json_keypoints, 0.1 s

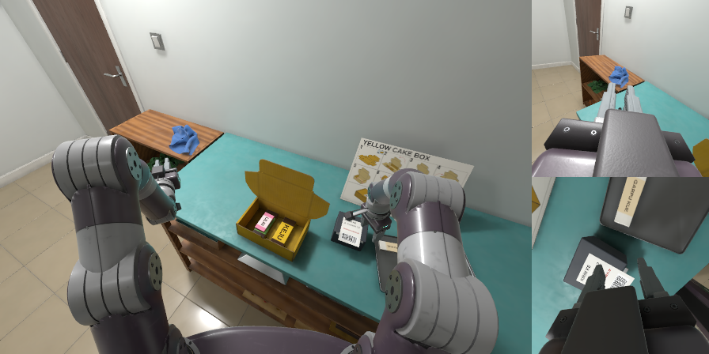R 486 -360 930, 7 -19 -98, -95 -32 0, 57. L 584 365 1141, 93 35 -9, 35 -94 0, 19. Base. Camera 25 3 1626, 72 2 -69, 3 -100 0
{"right": {"points": [477.5, -337.1, 1047.7, 522.1, -347.3, 930.3, 449.2, -372.2, 930.1]}, "left": {"points": [472.0, 322.9, 1152.4, 590.6, 347.0, 1141.2, 577.0, 383.1, 1141.3]}, "base": [0.0, 0.0, 0.000]}

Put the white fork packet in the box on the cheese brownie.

{"right": {"points": [488.2, -397.9, 1030.9, 530.6, -416.9, 913.5, 452.9, -428.3, 913.5]}, "left": {"points": [472.2, 322.5, 1152.4, 590.8, 346.7, 1141.2, 577.2, 382.8, 1141.3]}}
